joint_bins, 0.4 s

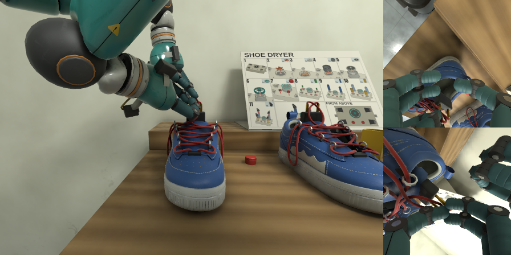R joints 146 9 -119 90 -110 105 -80, 566 -4 154, 77 -59 -22, 54 44 72, 0, tips 0 -6 130, 12 6 131, -12 2 130. L joints 118 39 -67 60 -82 94 1, 622 42 140, -2 -16 -99, 68 -73 11, 17, tips 0 18 130, 12 -17 131, -12 -17 130. Torso joints 378. Base. Head 0 10. Camera 187 0 158, 98 0 -17, 0 -100 0

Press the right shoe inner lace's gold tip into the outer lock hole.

127 127 128 128 128 128 129 0 128 128 128 128 128 128 128 128 128 128 128 128 128 128 128 128 36 128 128 128 128 128 128 128 128 128 128 128 128 128 128 128
